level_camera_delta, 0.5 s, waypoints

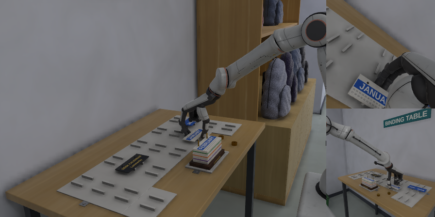R 116 521 1280, -1 100 0, -85 -1 53, 55, tips 21 25 177, 34 101 179, 9 102 178, -14 57 94, -30 55 84. Base. Camera 542, -1 30 95, 100 5 0

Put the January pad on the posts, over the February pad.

R500478498500500500484t501511498i499497499m500498499r500500493l501501493 B500500500
